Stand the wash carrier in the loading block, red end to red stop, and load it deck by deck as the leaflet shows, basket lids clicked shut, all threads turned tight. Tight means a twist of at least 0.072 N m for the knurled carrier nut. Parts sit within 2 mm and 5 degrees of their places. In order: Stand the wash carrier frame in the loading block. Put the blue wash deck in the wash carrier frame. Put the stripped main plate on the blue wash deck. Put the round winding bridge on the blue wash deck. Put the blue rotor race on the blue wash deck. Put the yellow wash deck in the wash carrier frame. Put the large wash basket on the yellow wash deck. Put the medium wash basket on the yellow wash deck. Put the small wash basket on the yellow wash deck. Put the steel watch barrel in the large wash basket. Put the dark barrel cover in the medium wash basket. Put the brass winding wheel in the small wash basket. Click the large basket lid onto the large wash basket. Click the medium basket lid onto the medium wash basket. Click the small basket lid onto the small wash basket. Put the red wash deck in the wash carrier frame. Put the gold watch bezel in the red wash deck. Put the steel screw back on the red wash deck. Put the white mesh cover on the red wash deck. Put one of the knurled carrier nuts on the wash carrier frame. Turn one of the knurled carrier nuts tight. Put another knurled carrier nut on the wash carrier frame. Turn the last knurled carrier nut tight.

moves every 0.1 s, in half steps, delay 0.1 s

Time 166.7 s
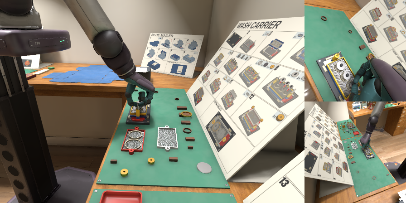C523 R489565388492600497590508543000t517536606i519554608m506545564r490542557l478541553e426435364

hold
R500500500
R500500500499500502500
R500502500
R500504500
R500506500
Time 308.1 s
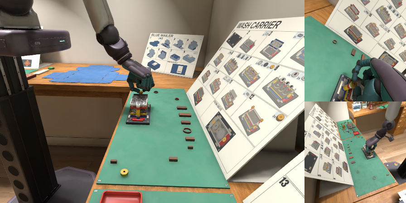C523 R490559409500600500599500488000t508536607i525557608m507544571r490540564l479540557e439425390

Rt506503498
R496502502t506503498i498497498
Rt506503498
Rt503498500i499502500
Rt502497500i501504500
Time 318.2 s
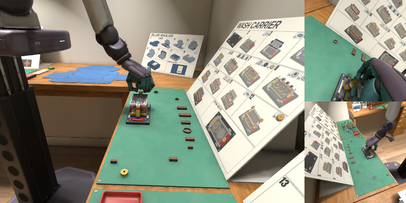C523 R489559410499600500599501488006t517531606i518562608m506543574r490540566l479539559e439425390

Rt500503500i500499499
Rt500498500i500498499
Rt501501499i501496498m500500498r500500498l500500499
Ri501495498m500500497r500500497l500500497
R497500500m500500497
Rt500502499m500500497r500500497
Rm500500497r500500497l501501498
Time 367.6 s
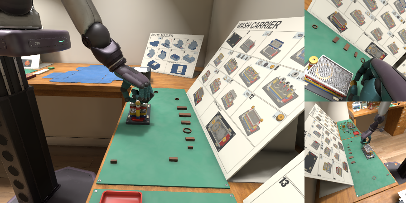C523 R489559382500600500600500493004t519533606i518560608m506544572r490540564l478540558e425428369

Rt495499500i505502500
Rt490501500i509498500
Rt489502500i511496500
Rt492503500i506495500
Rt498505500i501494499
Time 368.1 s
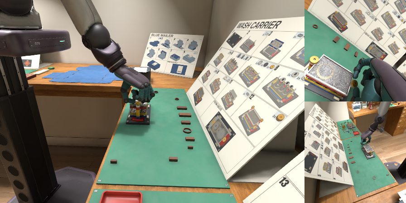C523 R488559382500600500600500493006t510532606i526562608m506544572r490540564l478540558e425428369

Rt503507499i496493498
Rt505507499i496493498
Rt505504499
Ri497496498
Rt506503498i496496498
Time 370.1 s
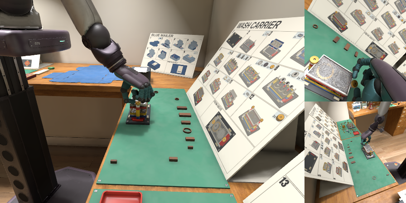C523 R488559382500600500600500493005t508533606i528562608m506544572r490540564l478540558e425428369

Rt505507498i496493498
Rt505505499
Ri496496499
Rt505503498
Rt506503498i496497498
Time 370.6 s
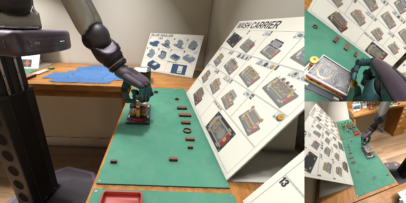C523 R488559382500600500600500493000t509536606i527557608m506544572r490540564l478540558e425428369

Rt506503498i495497498
Rt506503497
Rt507504497i496496497
Ri497496497
Rt506504498
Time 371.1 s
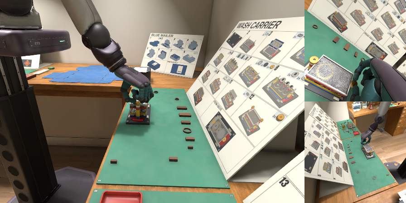C523 R488559382500600500600500493002t515534606i521560608m506544572r490540564l478540558e425428369

Rt503499500i498500500
Rt503498500i499503500
Rt501497500i499504500
Rt499498500i502504500
Rt493499500i506501500
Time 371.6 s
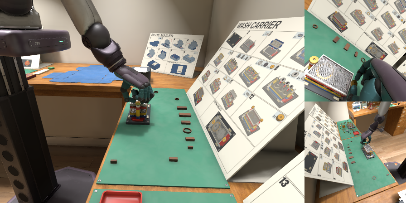C523 R488559382500600500600500493006t519532606i518562608m506544572r490540564l478540558e425428369

Rt489501500i510498500
Rt489502500i510496500
Rt493503500i505495500
Rt500505500i500494499
Rt504507499i496493498
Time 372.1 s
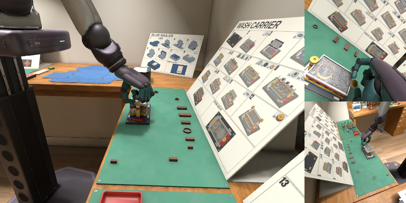C523 R488559382500600500600500493005t507533606i529561608m506544572r490540564l478540558e425428369

Rt505507498i496493497
Rt504504499i497496498
Rt505503498i497496498
Ri496497498
Rt506503498i495497498
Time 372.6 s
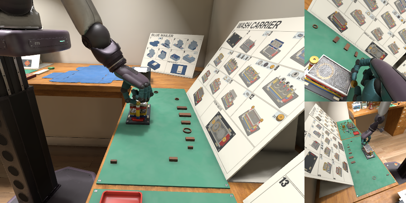C523 R488559382500600500600500493000t509536606i527557608m506544572r490540564l478540558e425428369

Rt507503498i495497498
Rt507504498i495496498
Rt507504498
Rt506504497i498495497
Ri499495497
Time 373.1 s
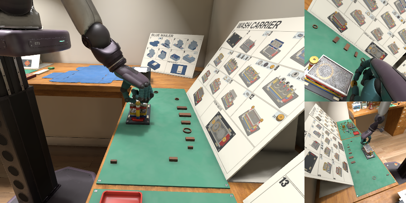C523 R488559382500600500600500493003t516534607i520560609m506544572r490540564l478540558e425428369

Rt502499499i499502499
Rt501497499i499504499
Rt500497500i500504500
Rt496498500i504503500
Rt491501500i509499500
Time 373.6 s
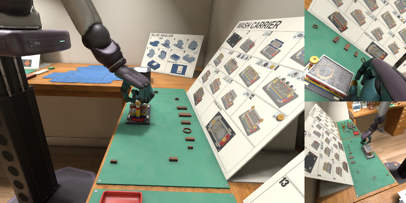C523 R488559382500600500600500493007t519531605i518563607m506544572r490540564l478540558e425428369

Rt488502500i511497500
Rt491503500i507495500
Rt497504500i502495500
Rt502506500i497493499
Rt505507499i496493498
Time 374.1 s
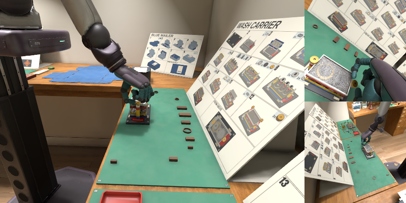C523 R488559382500600500600500493003t507534606i529560608m506544572r490540564l478540558e425428369

Rt505505499i496495498
hold
Rt505503498
Rt506503498i496496497
Rt507503497i495496497
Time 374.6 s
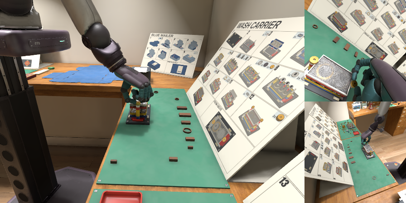C523 R489559382500600500600500493001t510536607i526558608m506544572r490540564l478540558e425428369

Rt507504497i495496497
Rt506504497i495496497
Rt505504497
Rt504504498
Rt502499500i499501500
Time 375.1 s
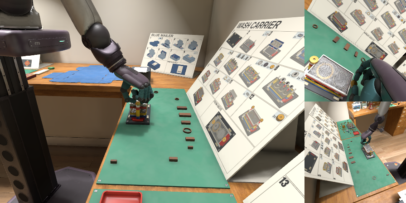C523 R488559382500600500600500493003t517534606i519560608m506544572r490540564l478540558e425428369

Rt502498500i499504500
Rt501497500i499505500
Rt498498500i502503500
Rt493499500i507500500
Rt489501500i511497500
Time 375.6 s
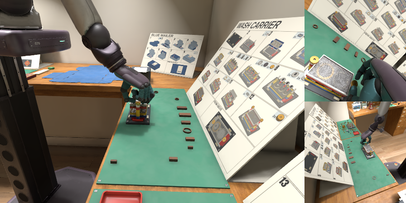C523 R488559382500600500600500493008t519531606i518564608m506544572r490540564l478540558e425428369

Rt489502500i509496500
Rt494504500i504495499
Rt501506499i499494498
Rt505507499i496493498
Rt506505499i496494498
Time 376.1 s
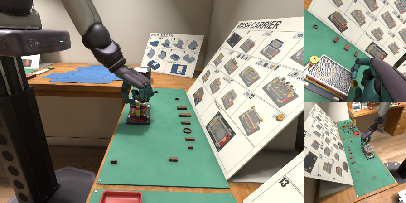C523 R488559382500600500600500493002t507535606i528559607m506544572r490540564l478540558e425428369

Ri497496499
Ri497496498
Rt505503498i496496498
Rt506503498i496497498
Rt507503498i495497498
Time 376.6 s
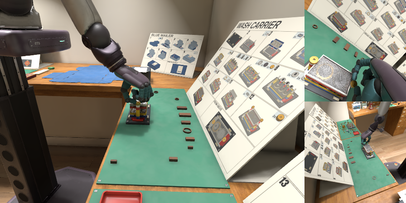C523 R489559382500600500600500493000t510536606i526558608m506544572r490540564l478540558e425428369

Rt507504498i496496498
Rt507504498i496496498
hold
Rt504499499i498500499
Rt503499499i499502499
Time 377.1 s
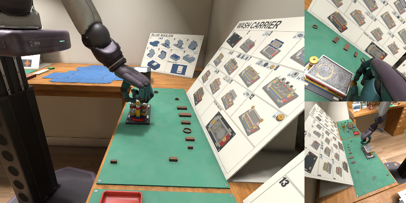C523 R488559382500600500600500493003t517534607i519560608m506544572r490540564l478540558e425428369

Rt502497499i499505499
Rt499498500i501504500
Rt494499500i505502500
Rt489501500i509498500
Rt488502500i510496500
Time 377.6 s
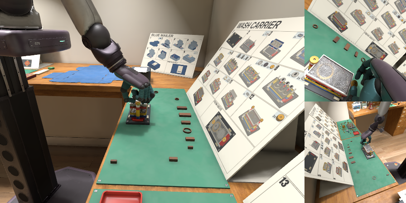C523 R488559382500600500600500493008t518531606i520564608m506544572r490540564l478540558e425428369

Rt492503500i506495500
Rt498505500i501494500
Rt504507499i497493498
Rt506507499i496493498
Rt505504499
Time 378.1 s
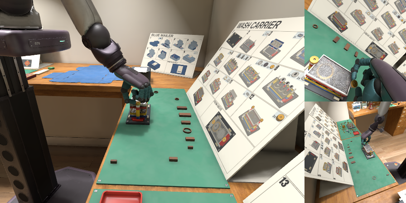C523 R488559382500600500600500493000t508536606i528557607m506544572r490540564l478540558e425428369

Rt505503499i496496498
Rt506503498i496497498
Rt506503498i495497498
Rt507503498i495497498
Rt507504497i495496497
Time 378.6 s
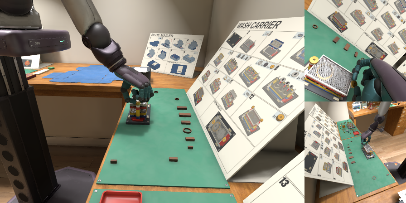C523 R489559382500600500600500493001t511535607i525558608m506544572r490540564l478540558e425428369

Rt507504497
Rt506505497i498495497
hold
Rt502499500i499501500
Rt502497500i499504500
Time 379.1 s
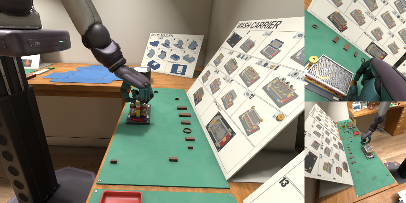C523 R488559382500600500600500493003t518534606i519560608m506544572r490540564l478540558e425428369

Rt500497500i499505500
Rt496498500i503503500
Rt491500500i508500500
Rt489502500i511497500
Rt491503500i508495499
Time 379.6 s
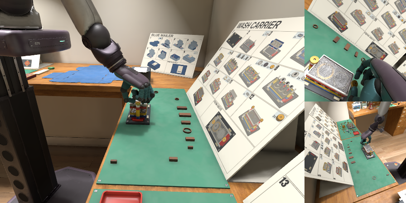C523 R488559382500600500600500493008t515531606i521564608m506544572r490540564l478540558e425428369

Rt496504500i503495499
Rt501506499i498493498
Rt504507498i495493498
Rt505505499
hold
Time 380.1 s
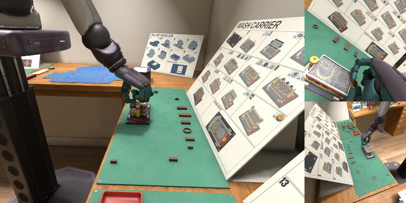C523 R488559382500600500600500493000t508537606i527557607m506544572r490540564l478540558e425428369

Rt505503498i497496498
Rt506503498i496496498
Rt506503498
Rt506504498i495496498
Rt507504497
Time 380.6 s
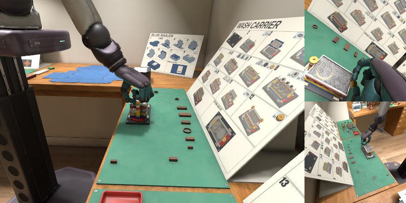C523 R489559382500600500600500493002t512535607i524558608m506544572r490540564l478540558e425428369

Ri496496497
Rt506504497
Rt503499499i498500499
R499502502t502498500i499503500
Rt501497500i499504500
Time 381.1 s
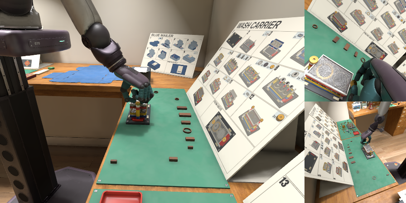C523 R488559382500600500600500493004t518533606i518560608m506544572r490540564l478540558e425428369

Rt499498500i502504500
Rt493499500i506501500
Rt489501500i510498500
Rt489502500i510496500
Rt493503500i505495500
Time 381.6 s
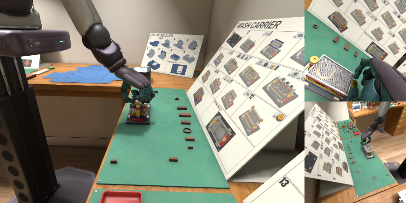C523 R488559382500600500600500493008t513531606i524563608m506544572r490540564l478540558e425428369

Rt499505500i500494499
Rt504507499i496493498
Rt505507499i496493498
Rt505504499i497496499
Ri497496498
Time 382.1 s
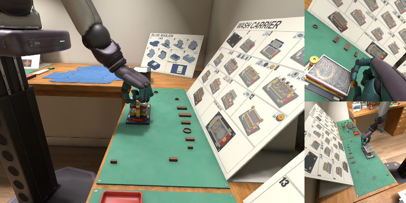C523 R489559382500600500600500493000t508536606i527557608m506544572r490540564l478540558e425428369

Rt506503498i496497498
Rt506503497i495497497
Rt507503497i495497497
Rt507504497i495496497
Rt507504498
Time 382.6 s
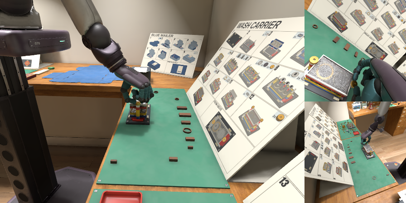C523 R489559382500600500600500493002t512535606i523559608m506544572r490540564l478540558e425428369

Rt506504498i498495498
hold
Rt502499499i499502500
Rt502497499i499505500
Rt500497500i500505500
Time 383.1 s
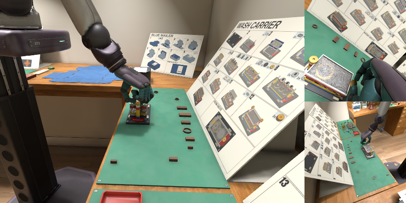C523 R489559382500600500600500493004t518533606i518560608m506544572r490540564l478540558e425428369

Rt496498500i504503500
Rt491501500i509499500
Rt489502500i511496500
Rt491503500i507495499
Rt497504500i502494499
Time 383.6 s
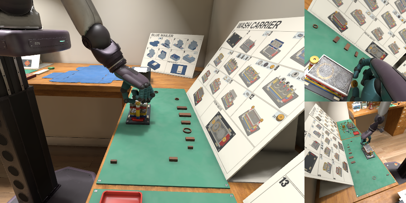C523 R488559382500600500600500493007t511532606i526563608m506544572r490540564l478540558e425428369

Rt502506499i497493498
Rt505507498i496493498
Rt505505499
Rt505504499i497496499
Ri496496498
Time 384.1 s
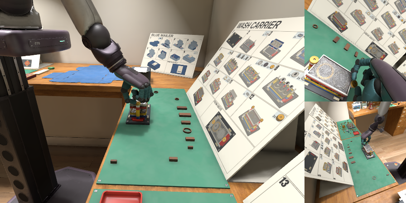C523 R488559382500600500600500493000t509536606i528557608m506544572r490540564l478540558e425428369

Rt506503498i495496498
Rt507503497i495496497
Rt507504497i495496497
Rt506504497i496496497
Rt505504497i497495497
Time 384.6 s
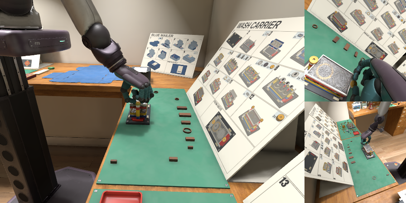C523 R489559382500600500600500493002t515534607i522559608m506544572r490540564l478540558e425428369

hold
Rt502499500i498501500
Rt502498500i499504500
Rt501497500i499505500
Rt498498500i503504500
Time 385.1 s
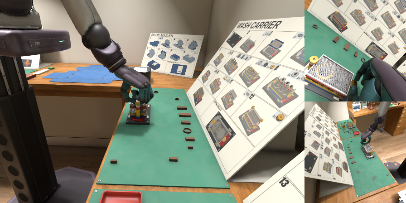C523 R488559382500600500600500493004t518533606i518561608m506544572r490540564l478540558e425428369

Rt493499500i507500500
Rt489501500i510497500
Rt489502500i509496500
Rt494504499i504495499
Rt500506499i499494498
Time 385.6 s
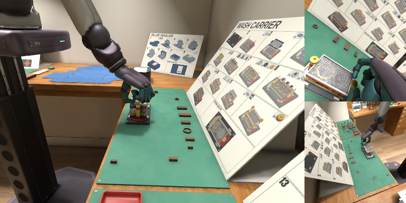C523 R488559382500600500600500493006t509532606i528562608m506544572r490540564l478540558e425428369

Rt505508499i496493498
Rt506506499i496494498
Ri497496499
Rt505503498i497496498
Rt505503498i496496498
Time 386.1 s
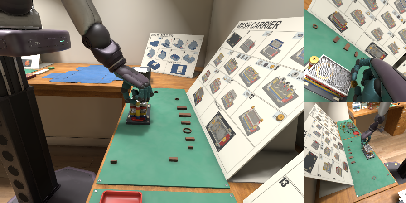C523 R488559382500600500600500493000t509537606i527557608m506544572r490540564l478540558e425428369

Rt506503498i495497498
Rt507503498i495497498
Rt507504498i496496498
Rt507504498i497496498
hold
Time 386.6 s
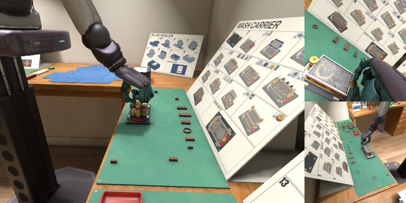C523 R488559382500600500600500493003t514534607i521560608m506544572r490540564l478540558e425428369

Rt504499499i498500499
Rt503499499i499503500
Rt502497499i499505500
Rt500498500i501504500
Rt494499500i505502500
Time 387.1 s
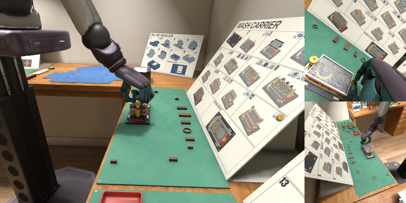C523 R488559382500600500600500493006t519532606i518562608m506544572r490540564l478540558e425428369

Rt490501500i509498500
Rt488502500i510496500
Rt492503500i506495500
Rt498505500i501494499
Rt503507499i497493498
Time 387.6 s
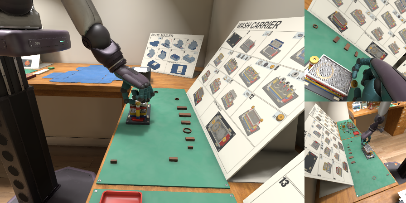C523 R488559382500600500600500493005t507533606i529561608m506544572r490540564l478540558e425428369

Rt505507499i496493498
Rt505504499
Ri496496498
Rt506503498
Rt506503498i495497498
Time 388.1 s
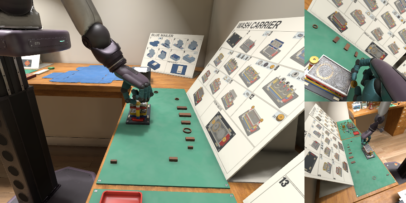C523 R489559382500600500600500493000t509536607i527557608m506544572r490540564l478540558e425428369

Rt507503497
Rt507504497i495496497
Rt507504497
Rt506505497i497495497
hold
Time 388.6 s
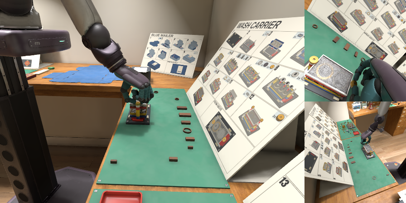C523 R489559382500600500600500493003t516534607i520560608m506544572r490540564l478540558e425428369

Rt502499500i499501500
Rt502497500i499504500
Rt501497500i500505500
Rt496498500i503504500
Rt491500500i508500500
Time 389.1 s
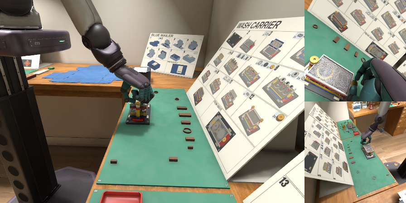C523 R488559382500600500600500493007t520531606i518563608m506544572r490540564l478540558e425428369

Rt488502500i510497500
Rt491503500i508495500
Rt496504500i503495499
Rt502506499i499493498
Rt505507499i496493498
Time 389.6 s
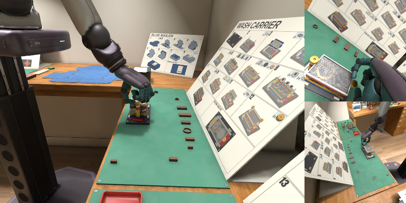C523 R488559382500600500600500493003t507534606i529560608m506544572r490540564l478540558e425428369

Rt505505499
Ri496496499
Rt505503498i496496498
Rt506503498i496497498
Rt506503497i496497497
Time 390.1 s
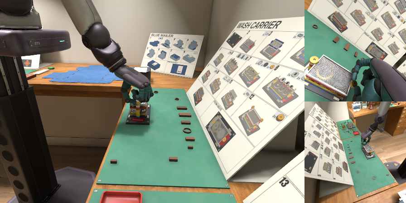C523 R489559382500600500600500493000t510536607i526557608m506544572r490540564l478540558e425428369

Rt507504497i496497497
Ri496496497
Rt506504498i496495498
Rt505504498
Rt503499500i498500500
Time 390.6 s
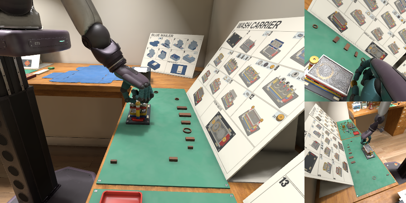C523 R488559382500600500600500493003t516534606i520560608m506544572r490540564l478540558e425428369

Rt503498499i499503500
Rt502497499i499505499
Rt499498500i502504500
Rt493499500i506502500
Rt489501500i510498500
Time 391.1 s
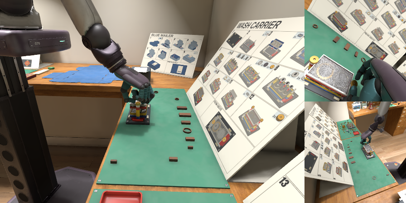C523 R488559382500600500600500493008t519531606i518564607m506544572r490540564l478540558e425428369

Rt489502500i510496500
Rt494503500i506495500
Rt500505500i500494499
Rt504507499i496493498
Rt505507499i496493498
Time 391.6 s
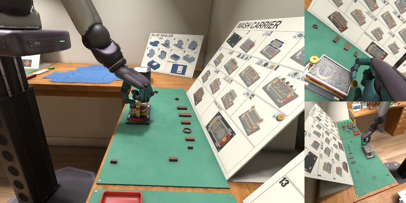C523 R488559382500600500600500493003t507534606i529559608m506544572r490540564l478540558e425428369

Rt504504499i497496499
Ri496496498
Rt505503498
Rt506503498i495497498
Rt507503498
